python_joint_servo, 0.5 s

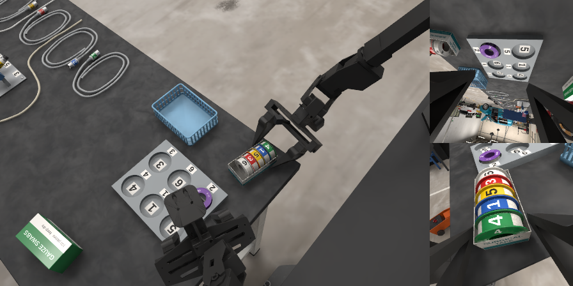R joints 34 27 123 -70 -36 -145, 374 -120 817, 17 78 -60, 98 -20 1, 66. L joints 61 6 119 -53 32 81, 348 124 930, 62 -25 -74, 36 93 -1, 66. Camera 182 192 1512, 38 -32 -87, -73 -68 -7
right.servo_j([0.599, 0.471, 2.147, -1.226, -0.624, -2.526])
right.gripper.move(0.066)
left.servo_j([1.073, 0.103, 2.072, -0.929, 0.565, 1.418])
left.gripper.move(0.066)

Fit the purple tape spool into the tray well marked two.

right.servo_j([0.505, 0.203, 2.315, -1.449, -0.652, -2.335])
